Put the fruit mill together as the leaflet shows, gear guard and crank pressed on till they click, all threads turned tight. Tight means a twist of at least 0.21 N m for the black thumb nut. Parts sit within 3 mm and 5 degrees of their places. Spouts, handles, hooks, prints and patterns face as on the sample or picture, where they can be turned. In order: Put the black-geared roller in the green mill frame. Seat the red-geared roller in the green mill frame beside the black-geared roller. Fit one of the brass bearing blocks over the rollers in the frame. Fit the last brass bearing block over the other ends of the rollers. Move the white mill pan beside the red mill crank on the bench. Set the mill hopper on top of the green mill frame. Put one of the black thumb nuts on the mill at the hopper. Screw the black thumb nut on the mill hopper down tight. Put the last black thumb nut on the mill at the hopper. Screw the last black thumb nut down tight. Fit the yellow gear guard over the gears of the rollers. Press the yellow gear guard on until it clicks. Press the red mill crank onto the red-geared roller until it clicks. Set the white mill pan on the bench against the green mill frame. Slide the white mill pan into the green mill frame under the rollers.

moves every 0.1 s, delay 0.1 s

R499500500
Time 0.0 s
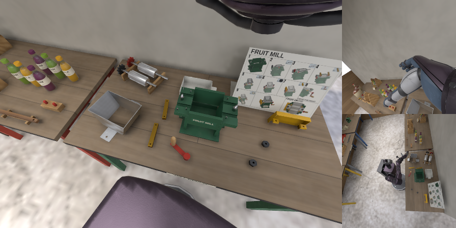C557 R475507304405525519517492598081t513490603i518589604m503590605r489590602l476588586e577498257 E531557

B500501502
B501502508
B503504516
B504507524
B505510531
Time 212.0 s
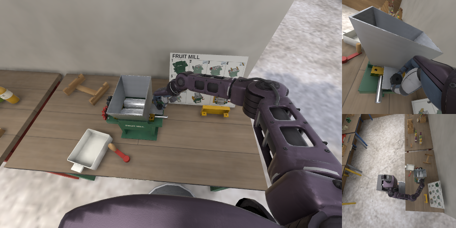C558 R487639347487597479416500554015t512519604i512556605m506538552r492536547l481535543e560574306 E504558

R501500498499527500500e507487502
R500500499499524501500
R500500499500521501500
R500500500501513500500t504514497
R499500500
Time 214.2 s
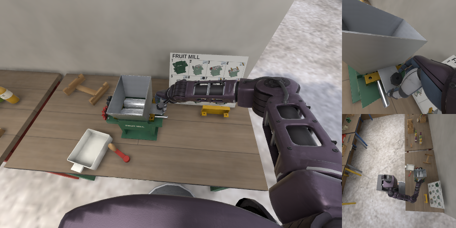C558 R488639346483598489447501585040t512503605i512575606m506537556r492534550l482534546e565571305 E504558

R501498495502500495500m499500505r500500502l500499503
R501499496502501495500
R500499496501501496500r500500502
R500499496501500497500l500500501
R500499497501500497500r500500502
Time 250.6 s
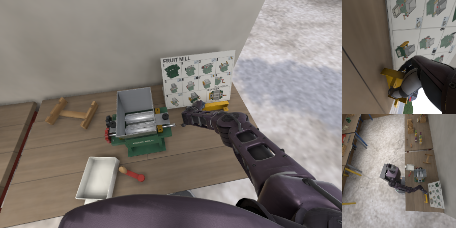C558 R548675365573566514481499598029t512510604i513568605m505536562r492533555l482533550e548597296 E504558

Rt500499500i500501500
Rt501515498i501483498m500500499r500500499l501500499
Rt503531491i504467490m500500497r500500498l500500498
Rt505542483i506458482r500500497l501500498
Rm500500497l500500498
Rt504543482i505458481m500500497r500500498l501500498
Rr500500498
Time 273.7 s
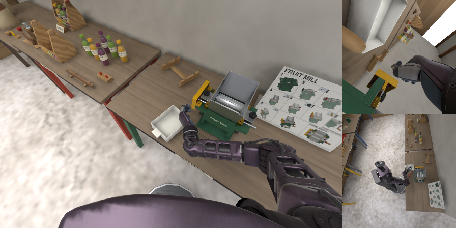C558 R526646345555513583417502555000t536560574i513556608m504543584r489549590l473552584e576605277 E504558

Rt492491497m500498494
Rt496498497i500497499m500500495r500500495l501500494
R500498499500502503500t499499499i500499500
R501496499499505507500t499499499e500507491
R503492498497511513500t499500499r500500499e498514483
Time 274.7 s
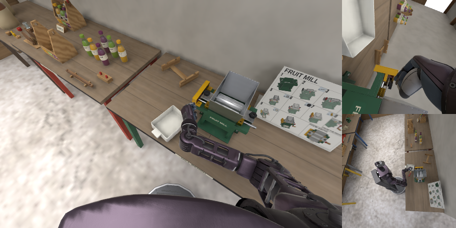C558 R530640344567542561441479578000t518537568i514541605m505537562r492534556l482533550e573614266 E504558

R509483509496522525500e464520485
R509483512496521525500e457516490
R509484516496521525500e456510501
R510486518495521525500e461502512
R509487521495521525500e460497520
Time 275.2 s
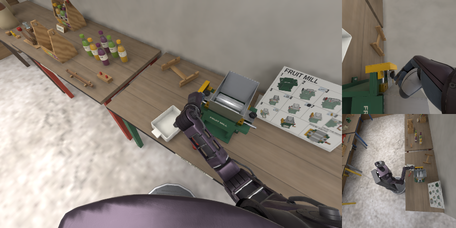C558 R535633349558574533485470594000t518537568i514541605m505537562r492534556l482533550e555623260 E504558

R509488524496522525500e458492524
R509490527496522525500e454487528
R508491529496521525500e455480532
R509495531496521524500e463474536
R510499533496520524500e478470539
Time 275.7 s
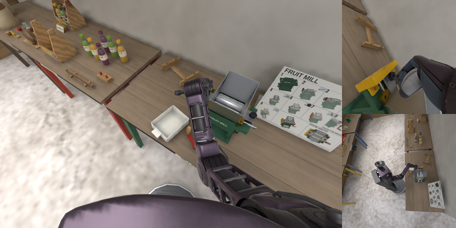C558 R538629361527596509532483593000t518537568i514541605m505537562r492534556l482533550e534618272 E504558

R510504529496517520500e495474534
R510507521497513515500e508482524
R508507511499508509500e512491513
R505503504500504504500e508496505
Re504499501
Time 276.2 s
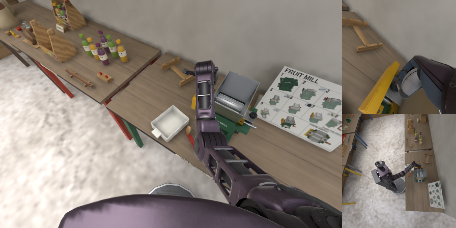C558 R542632372500600500555500583000t518537568i514541605m505537562r492534556l482533550e531607286 E504558

hold
hold
hold
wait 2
R499504499
R499508499e505502498
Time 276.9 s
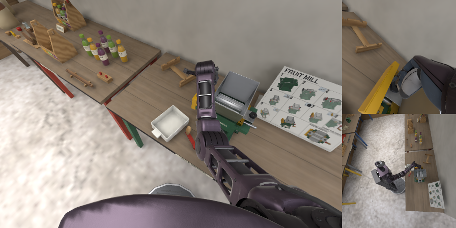C558 R542632372500600500556500583000t518537568i514541605m505537562r492534556l482533550e532607287 E504558

R499511499e508503498
R500510499e509503498
R500509499e508503498
R501507498e508503498
R501506497e508503498
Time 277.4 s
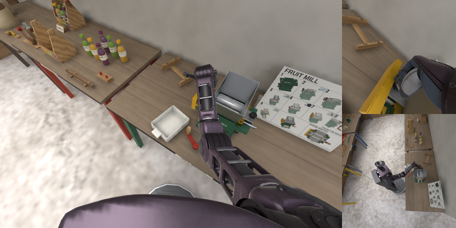C558 R543637372501600500556500583000t518537568i514540605m505537562r492534556l482533550e535608286 E504558

R501508497e508503497
R502510497e508503497
R502512497e507503497
R502514496e507504497
R502515496i499504501e508504496
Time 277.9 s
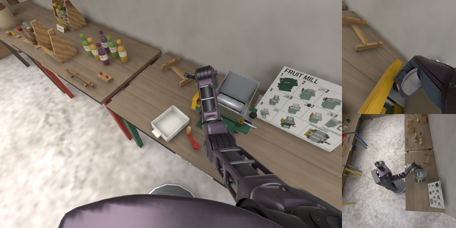C558 R543637373500600502556498583000t518537568i515538604m505537562r492534556l482533550e539609287 E504558

R502515495e508504496
Re507503497
Ri499503501
Ri499504502e506502497
Ri499505502
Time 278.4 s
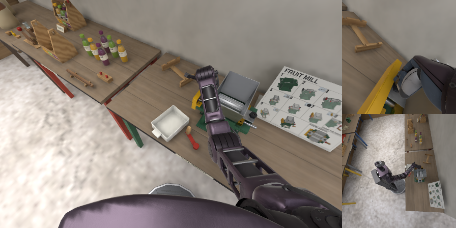C558 R544637373500600503556498583000t518537568i515538603m505537562r492534556l482533550e542609287 E504558

Ri499504502
hold
Ri499505502
Ri499506502
R501513496
R500508497i499507502
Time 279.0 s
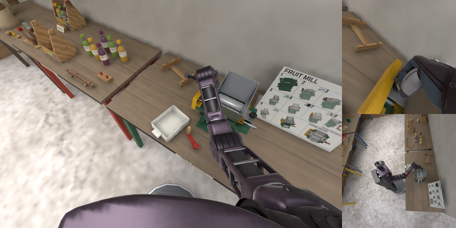C558 R544637373500600503555498583000t518537568i515538604m505537562r492534556l482533550e543609287 E504558

R498502499498500500500i498507502e492501500
R498497500i498507502e481500500
R497491501499500500500e474497501
R497486501i499504501e474495503
R497487499i500497499e481495503
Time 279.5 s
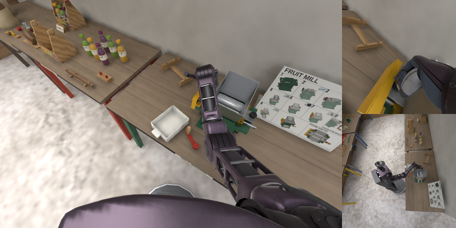C558 R543636372500600501555500583000t518537568i514545606m505537562r492534556l482533550e537608286 E504558

R498492498i501495499e490497501
R499497499i501495499
hold
hold
hold
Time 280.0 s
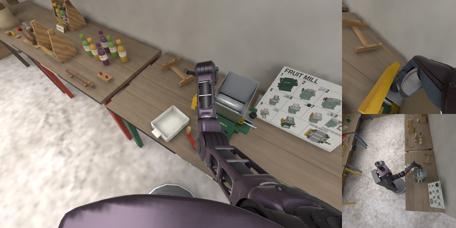C558 R542633372500600500556500583000t518537568i515540605m505537562r492534556l482533550e532607287 E504558

hold
R494495497503497498500
R489491494506493497500e506511489
R484486491509490495500e511516484
R482485490511488494500e515516483
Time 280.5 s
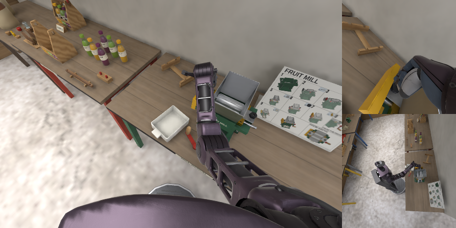C558 R540630371503600506550494586000t518537568i515540605m505537562r492534556l482533550e533609285 E504558

R483486491510489495500e515513485
R486490493507491496500e516508490
R491494496504495498500e514504496
Re511501499
hold
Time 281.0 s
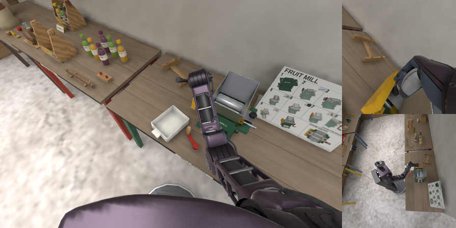C558 R534625369508598519537479591000t518537568i515540605m505537562r492534556l482533550e540614279 E504558

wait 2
Rt500500502i499503501m500500501
Rt499498515i499515504m500501510
Rt497484532i500530504m499509527
Rt496465534i504538500m499533539
Rt496456521i505536497m500550532
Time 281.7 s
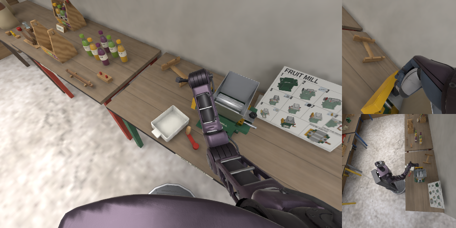C558 R534625369508598519537479591000t517537576i514548607m505536568r492534556l482533550e541614279 E504558

Rt498466506i505523496m501544516l501500500
Rt499483499m502522502
Rt500494499i502505498m501509499
Rt500497499
hold
